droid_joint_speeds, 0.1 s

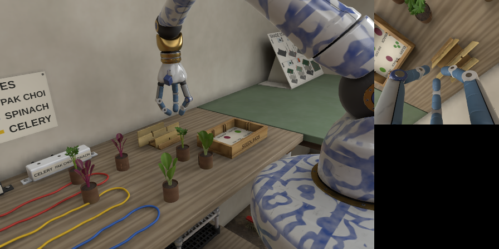R joints -17 45 -36 83 28 62 -35, 592 -53 905, 0 0 -100, 98 18 0, 25, tips 0 -24 146, 16 9 145, -16 9 145. Torso joints 503. Base. Camera -25 502 1186, 66 -65 -37, -71 -70 -5

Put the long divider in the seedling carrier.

[0.07, 0.50, 0.04, -0.72, 0.15, 0.21, 0.68, 0.81, 0.000, 0.014, -0.007, -0.025, -0.017, -0.009, 0.024, -0.013, -0.008, 0.000, 0.000, 0.000, 0.00]
